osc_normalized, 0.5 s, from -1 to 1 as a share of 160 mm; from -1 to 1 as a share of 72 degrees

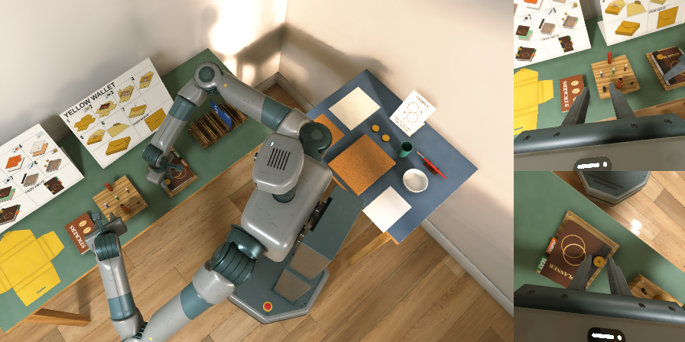R 538 63 51, 0 0 -100, -15 99 0, 34. L 579 337 186, 58 -27 -77, -42 -91 0, 44. Base. Camera -71 398 1628, 19 -34 -92, -84 -54 3

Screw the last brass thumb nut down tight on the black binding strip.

[-0.002, 0.000, 0.000, -0.001, -0.001, 0.724, 0.46, 0.000, 0.000, 0.000, 0.000, 0.000, 0.000, 0.31, 0.000, 0.000, 0.000]
